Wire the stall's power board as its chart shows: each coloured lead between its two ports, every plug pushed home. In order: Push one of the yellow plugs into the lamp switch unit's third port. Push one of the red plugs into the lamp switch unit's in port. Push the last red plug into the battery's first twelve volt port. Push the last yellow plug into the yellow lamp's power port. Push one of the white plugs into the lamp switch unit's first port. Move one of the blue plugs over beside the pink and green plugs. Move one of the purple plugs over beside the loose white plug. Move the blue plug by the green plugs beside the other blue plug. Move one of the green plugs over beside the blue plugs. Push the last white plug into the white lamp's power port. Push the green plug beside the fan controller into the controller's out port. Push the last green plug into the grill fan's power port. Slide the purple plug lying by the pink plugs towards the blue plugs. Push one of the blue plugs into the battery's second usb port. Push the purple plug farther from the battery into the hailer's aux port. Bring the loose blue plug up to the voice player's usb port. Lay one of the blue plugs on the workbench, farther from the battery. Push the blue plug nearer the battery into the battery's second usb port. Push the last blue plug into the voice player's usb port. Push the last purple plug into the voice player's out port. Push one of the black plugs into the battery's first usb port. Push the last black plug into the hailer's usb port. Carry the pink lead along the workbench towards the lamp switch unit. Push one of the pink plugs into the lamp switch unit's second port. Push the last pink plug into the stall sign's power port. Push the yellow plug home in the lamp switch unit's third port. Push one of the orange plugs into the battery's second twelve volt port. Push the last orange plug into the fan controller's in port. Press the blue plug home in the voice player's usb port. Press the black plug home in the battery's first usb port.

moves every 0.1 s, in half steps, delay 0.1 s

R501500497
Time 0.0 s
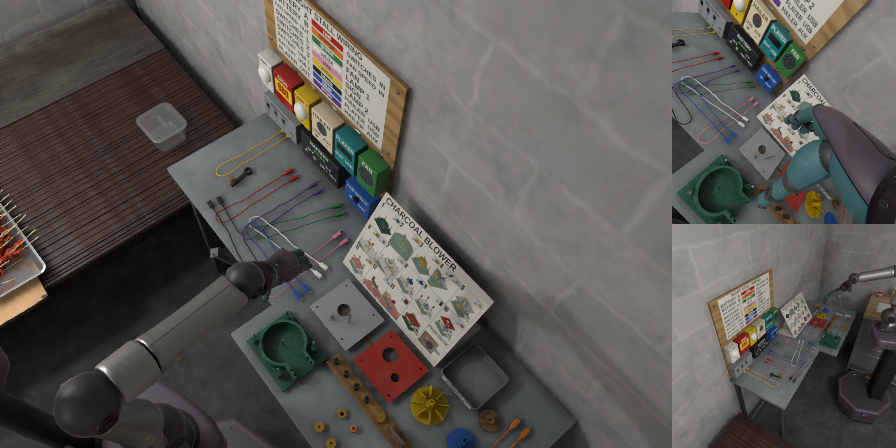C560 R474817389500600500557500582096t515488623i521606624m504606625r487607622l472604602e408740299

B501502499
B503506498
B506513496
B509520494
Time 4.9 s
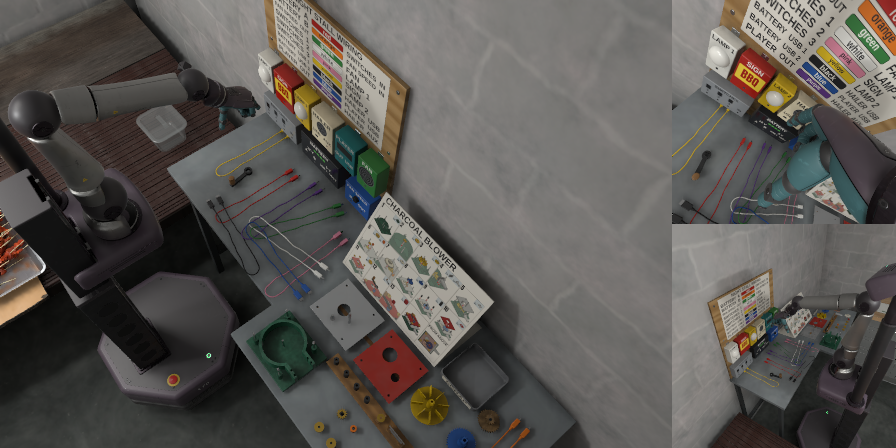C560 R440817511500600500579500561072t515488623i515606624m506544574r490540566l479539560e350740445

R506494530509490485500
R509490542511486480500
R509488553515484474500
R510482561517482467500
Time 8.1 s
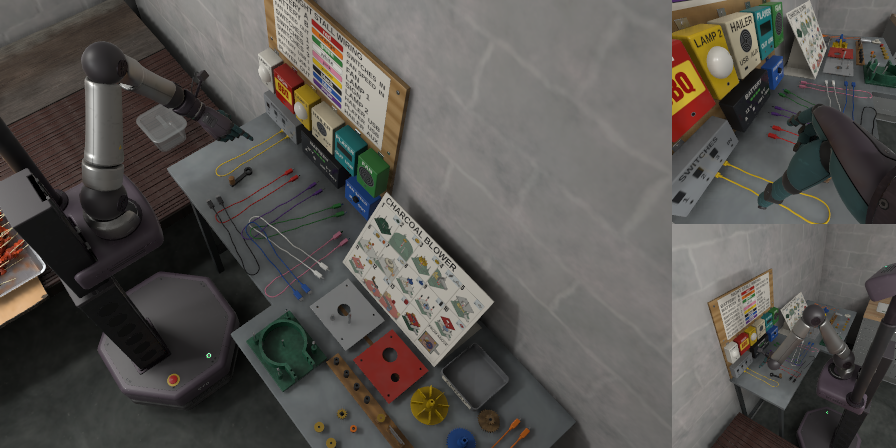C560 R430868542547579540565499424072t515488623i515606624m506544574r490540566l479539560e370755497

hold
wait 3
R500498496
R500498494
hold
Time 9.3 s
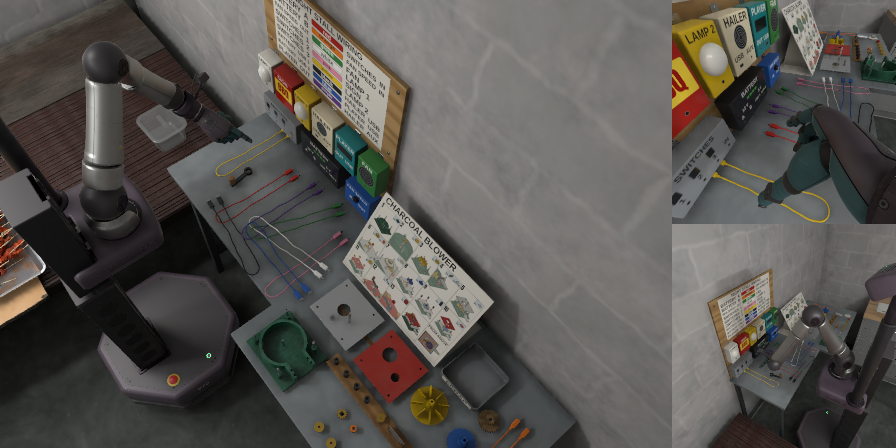C560 R430869542547579539564500423067t515491624i515602625m506544574r490540566l479539560e370756498

R531542522t500512500i500487500
R534546525t500510500i500489500
R535546527t500512500i500488500
R537548526t500513500i500488500
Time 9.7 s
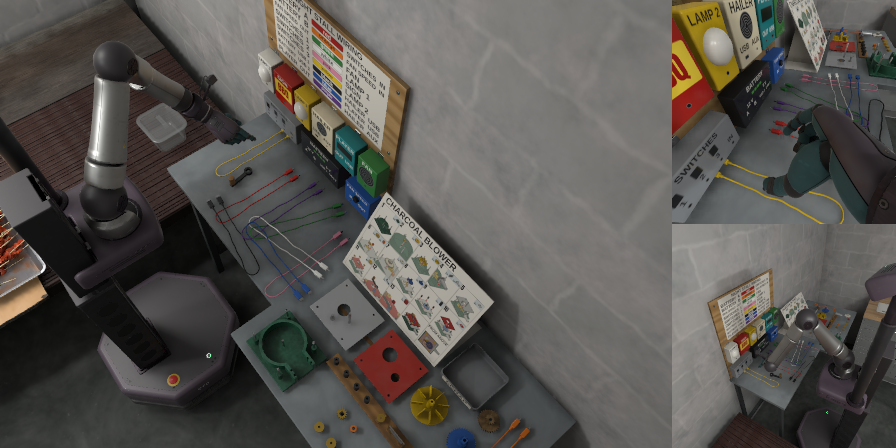C560 R435876546547579539564500423042t515507625i515585626m506544574r490540566l479539560e373761503

R539548525t500510500i500488500
R539548525t500509500i500488500
R537548526t500509500i500489500
R537548526t500510500i500494500
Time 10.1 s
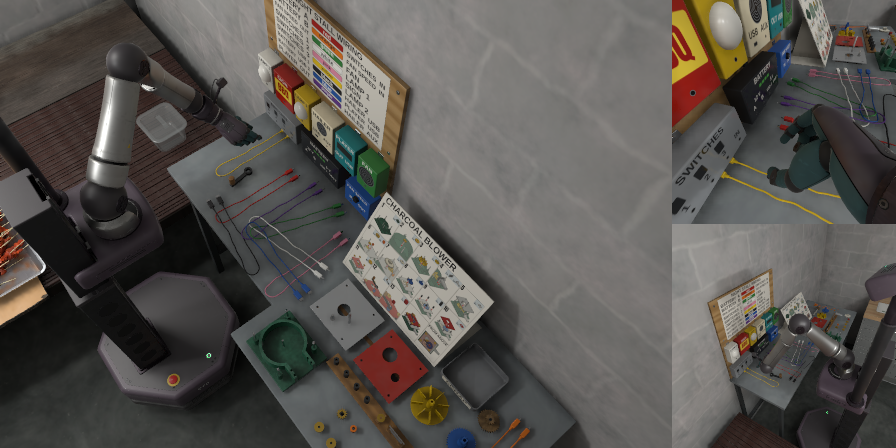C560 R441884550547579539564500423021t515520625i515569626m506544574r490540566l479539560e378768510

R537550526t500503499i500495499
R537550526t501516496i502483495m500500498r500500498l500501498
R537548526t500505499i500495499m500499500r500500499l500500499
R535548527t501514496i502489496m500500498r500500498l501500498
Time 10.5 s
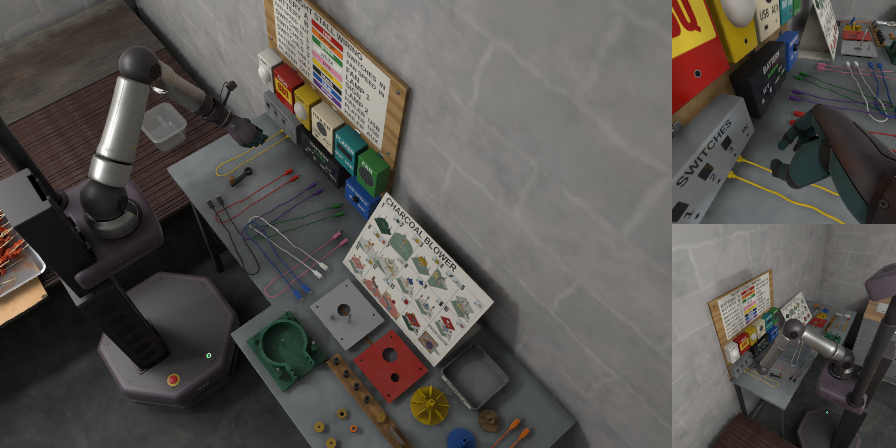C560 R447892555547579539564500423001t516533623i517555623m506544573r490540565l478539559e382776515

R535546527t499495502i498510503m500500501r500500501l501500501e518554527
R533544523
R530538520
R524530516r500500501
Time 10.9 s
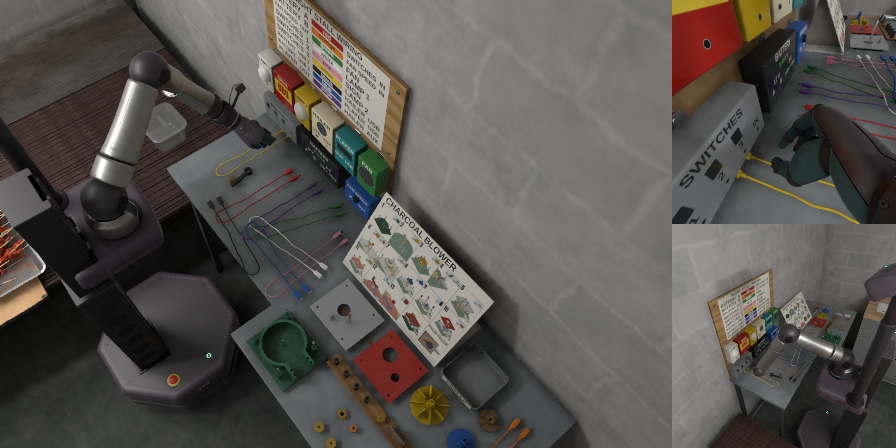C560 R453900559547579539564500423007t515531624i515563626m506544574r490540565l479539559e385784520

R518522512i500501500
R511514506
hold
hold
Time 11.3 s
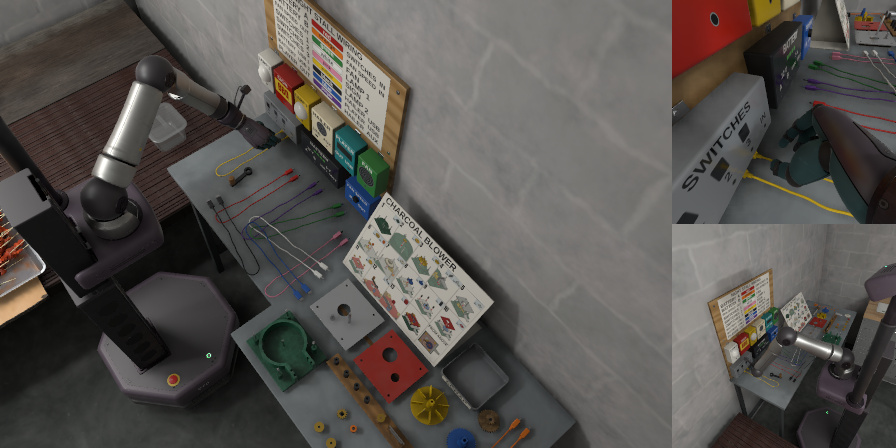C560 R455903561547579539564500423009t515529625i515564626m506544574r490540566l479539560e387789521

hold
hold
R512508508
R526520520
R535530527
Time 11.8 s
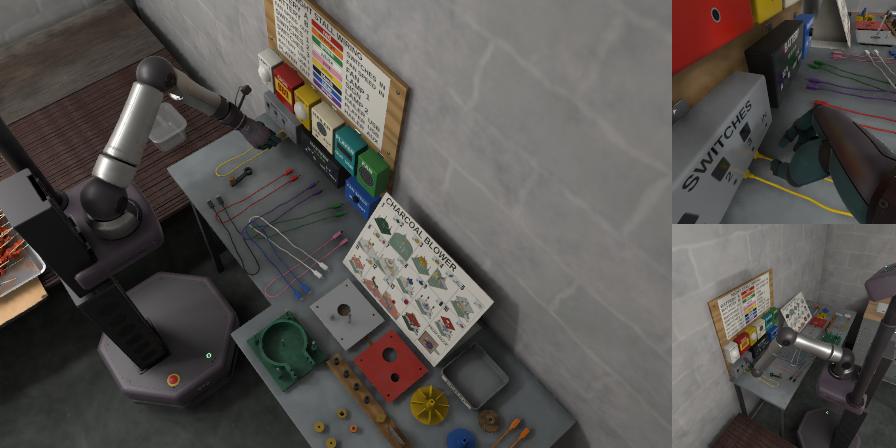C560 R456904562547579539564500423009t515529625i515564626m506544574r490540566l479539560e388790522

R538534528502502499500
R533530523
R526526520
R515518511
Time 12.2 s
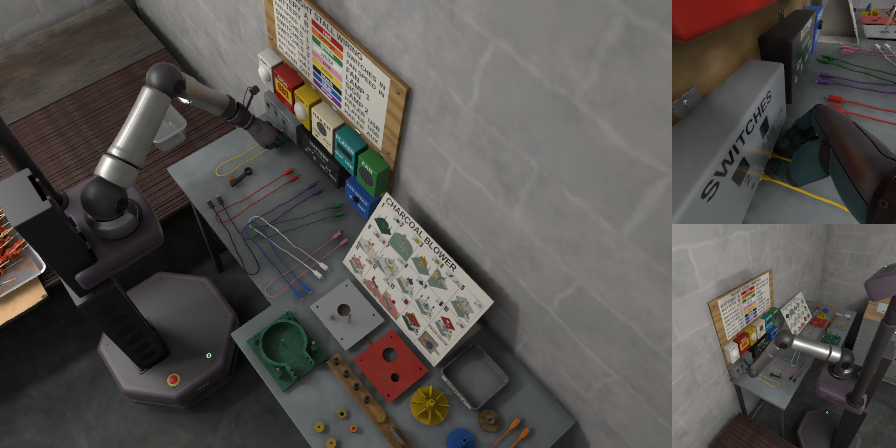C560 R462909567548579539563500423009t515529625i515564626m506544574r490540566l479539560e391798523

hold
hold
hold
hold
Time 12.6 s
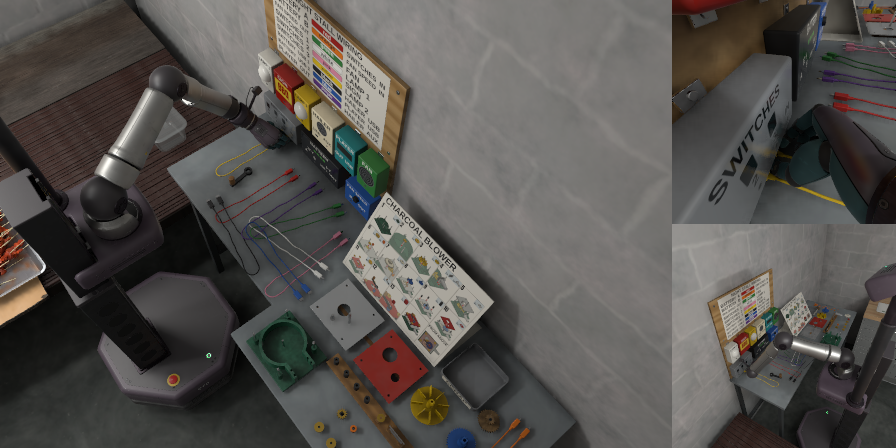C560 R463911568548578539563500423009t515530624i515564626m506544574r490540566l479539560e393801524

Rt500505500i501494500
hold
Rt500506500i501493500
R501500497t499506500i501493500
Rt499505499i501492499
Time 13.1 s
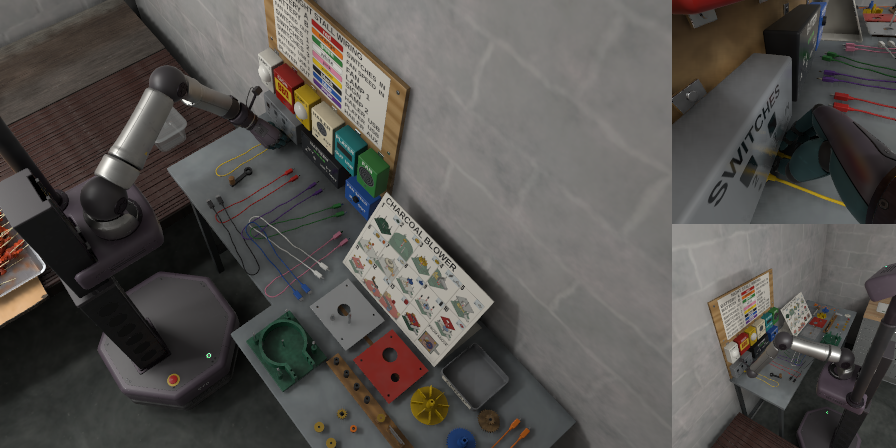C560 R464911568548578539563500422002t516534625i516559626m506544574r490540566l479539560e393801524

Rt499502499i500495499
Rt499506498i501491497m500500499r500500499l500500499
Rt500508498i502490497m500500497r500500497l500500497
Rt500508498
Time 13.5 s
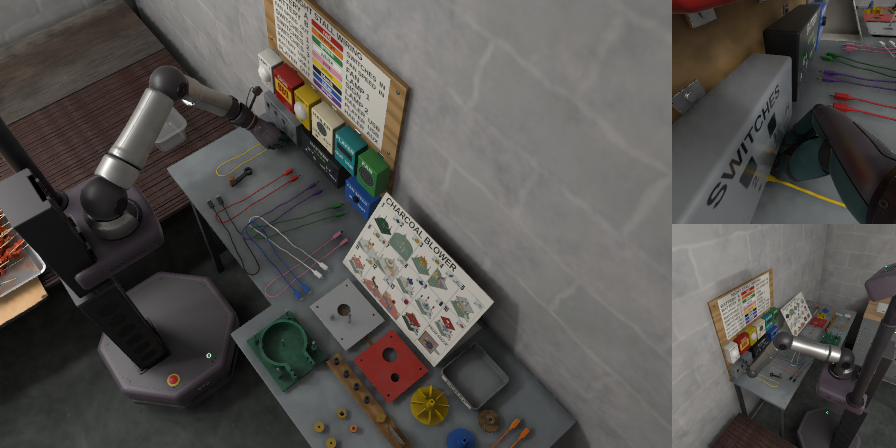C560 R464911568548578539563500422000t516537624i516554626m506544573r490540565l479539559e393801524

Rm500500497r500500497l501500497
Rm500500497r500500497
Rt499507498i501491497m500500497r500500497l500500498
Rm500500497r500500497l500500498
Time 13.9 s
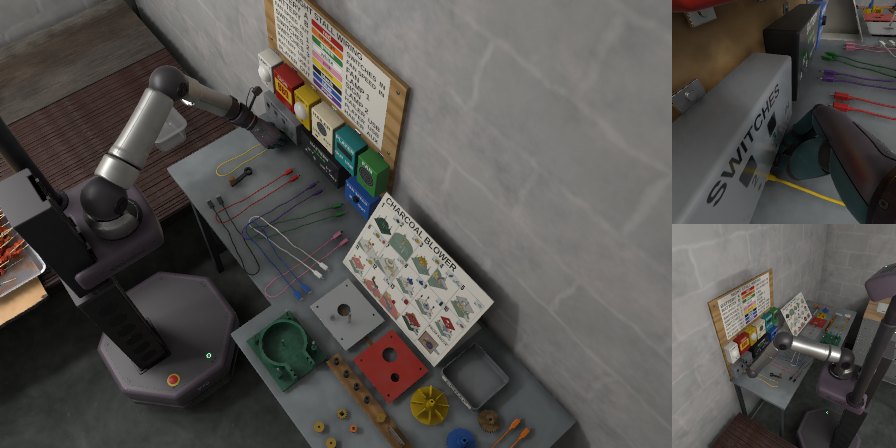C560 R463911568548578539563500422000t517538624i517554626m506544569r490540561l479539556e393801524

hold
Rm500500497r500501498l500501498
hold
R496500495
R486498488m500501499r499501499l500501499
R477498481
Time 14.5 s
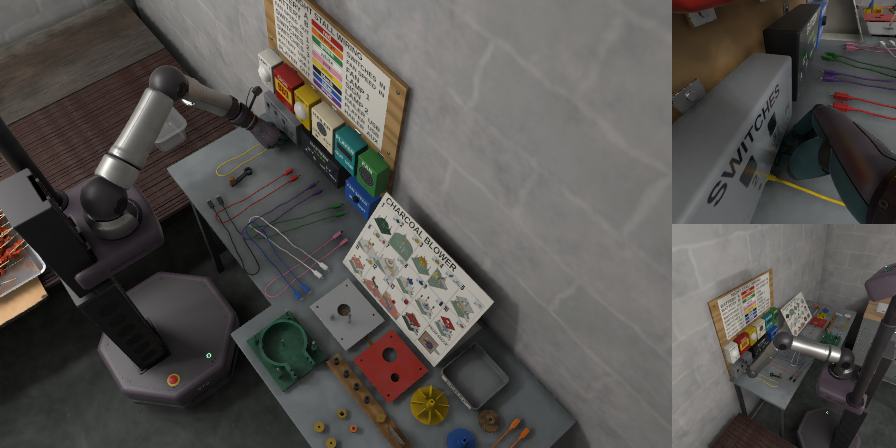C560 R463911568548578539563500422000t516538624i516554626m506544565r491541558l479540553e393801524

R470498476
R469498472t499505498i501494498m500500501r500501500l500500501
R469498472i501495498m500499502r500500501
R470498474500502500500m500499502r500500502l501499502
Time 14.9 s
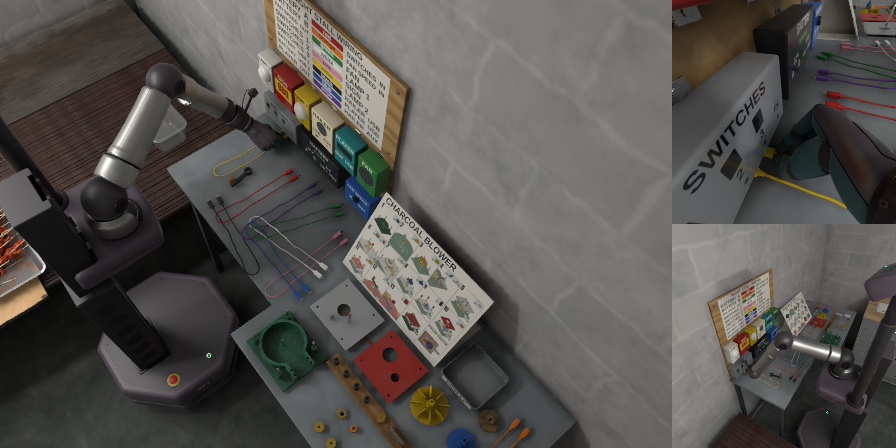C560 R460911565548578539563500423000t516538624i517553626m506545565r490542557l478541552e391798524

R470498474t500505499m500500502e480486504
R470498474e480486504
R470498474e480488504
R476498478e486490502
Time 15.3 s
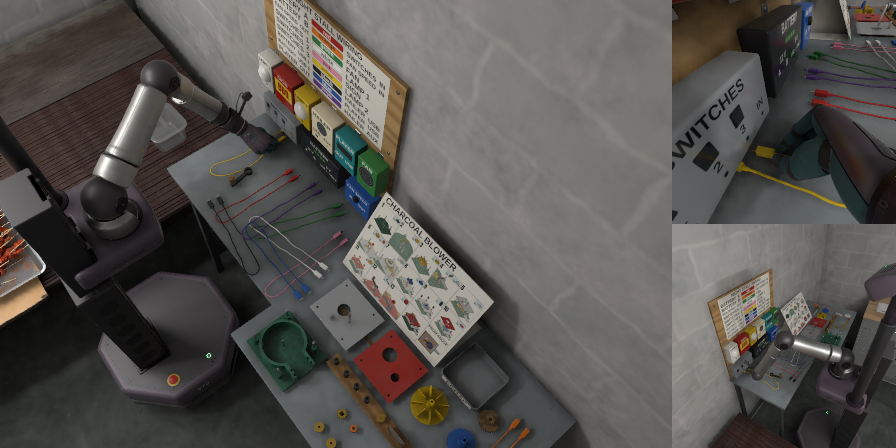C560 R455911561548578539563500422000t515538624i517553625m506544567r490542559l479540554e388796524

Re492496501
hold
Rm500500501r500500501l500500501
hold
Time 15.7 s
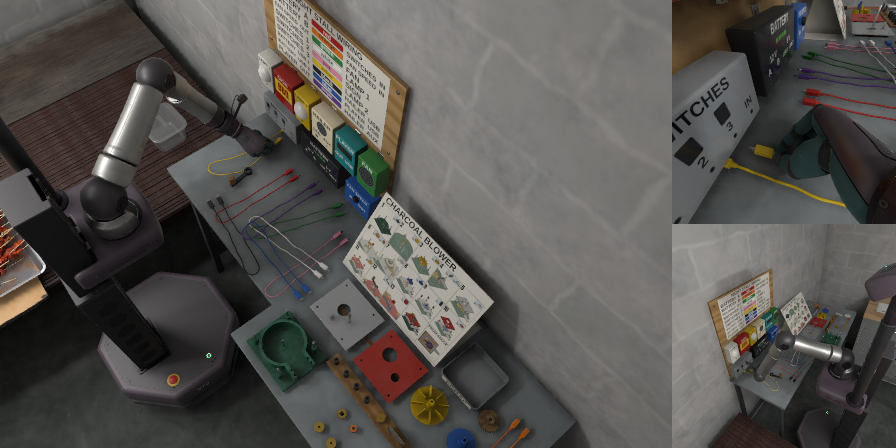C560 R452911559548578539563500422000t516540624i517550625m506544567r490542560l479540554e386794524

hold
Rt500502499i500499500
Rt499497500i499504501m500499503r500500502l500500502
Rt499491501i498511501m500499505r500499505
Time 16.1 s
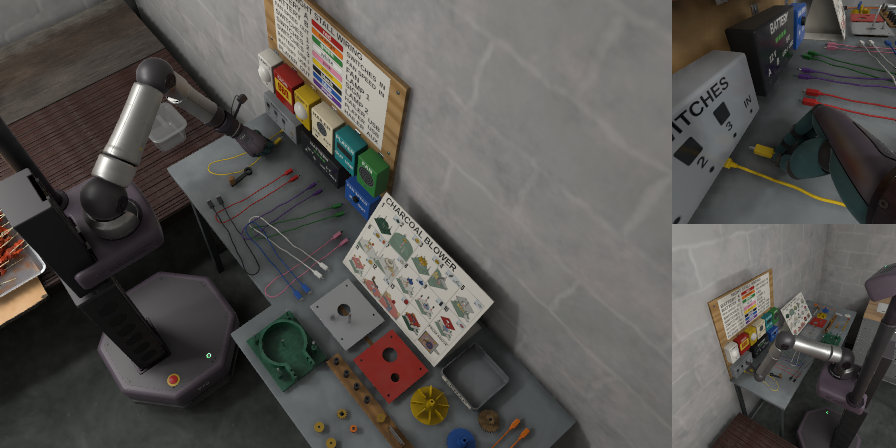C560 R452911559548578539563500422000t516540624i517551625m506544568r490542561l478540555e386794524

R499496498t499490500i498513500m500500505
R499482498t500493500m500500502r500499503l500500502
R498466496t500496500m500500501
R489456489
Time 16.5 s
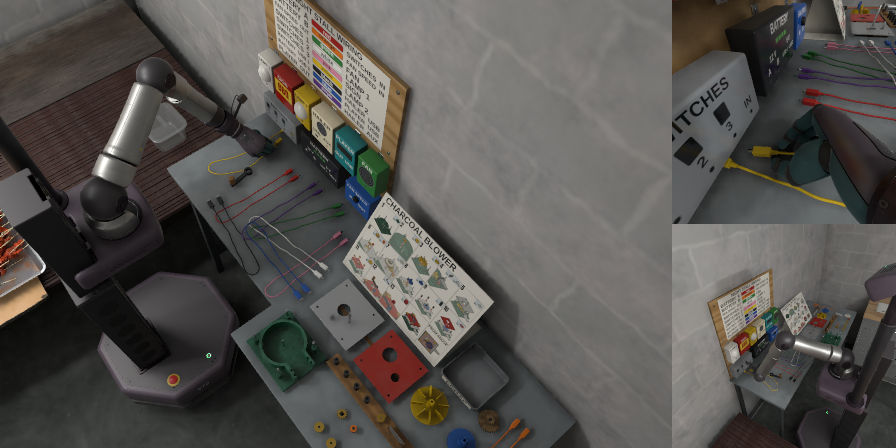C560 R452910559548578539563500422007t515531624i515563625m506544574r490540565l478540557e386794524

R479454481l501499501
R472466475
R472480475
R481492480
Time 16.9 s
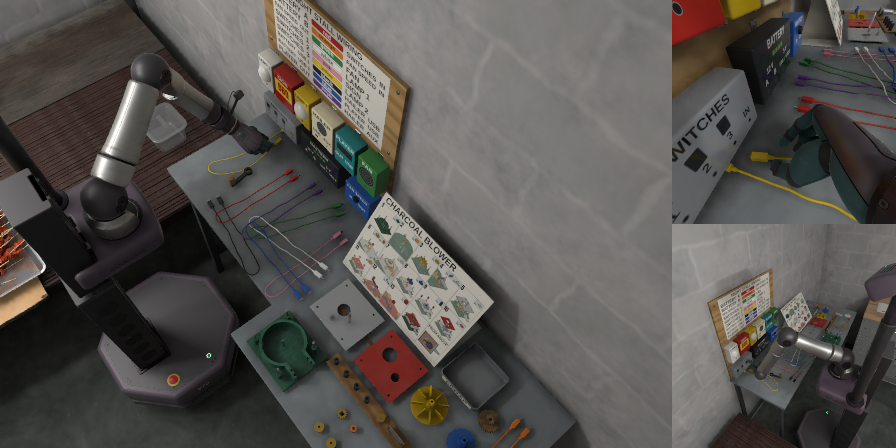C560 R449904557548578539563500422010t515529624i515564625m507544574r490540566l479539559e384787522

hold
hold
hold
hold
